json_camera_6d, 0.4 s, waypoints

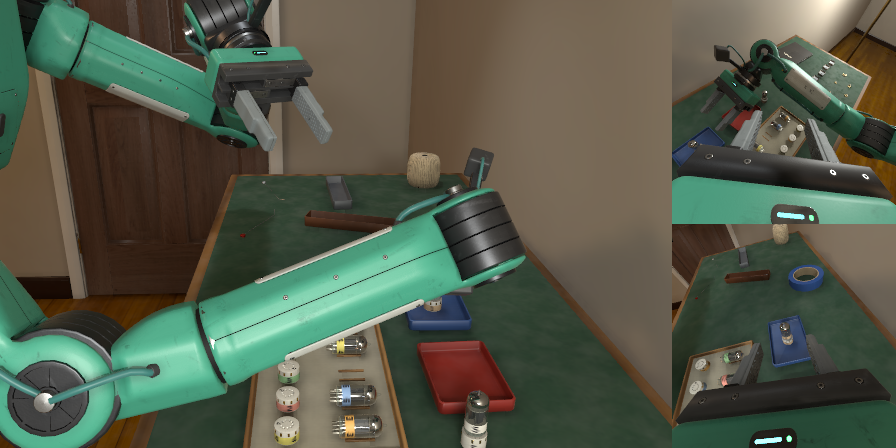R 135 48 751, 4 17 98, 100 3 -5, 60. L -44 -98 654, 47 76 -45, -82 19 -54, 60. Camera 425, 1 -93 -36
{"right": {"position": [0.135, 0.048, 0.751], "rotation": [0.039, -0.985, 0.171, 0.998, 0.031, -0.045], "gripper": 0.060}, "left": {"position": [-0.044, -0.098, 0.654], "rotation": [0.328, -0.622, -0.711, -0.820, 0.185, -0.541], "gripper": 0.060}}

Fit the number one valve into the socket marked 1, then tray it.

{"right": {"position": [0.135, 0.046, 0.747], "rotation": [0.046, -0.984, 0.170, 0.998, 0.038, -0.053], "gripper": 0.060}, "left": {"position": [-0.044, -0.098, 0.654], "rotation": [0.324, -0.620, -0.714, -0.826, 0.183, -0.534], "gripper": 0.060}}
